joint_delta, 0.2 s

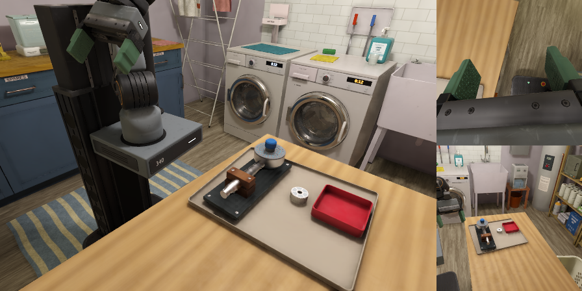R joints 28 -33 127 -44 61 -120, 256 -233 359, 10 -74 -66, -97 -22 10, 94. Torso joints 427. Base. Camera 709 -529 468, -46 73 -52, 84 54 2

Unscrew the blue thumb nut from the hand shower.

R473500506524500603500
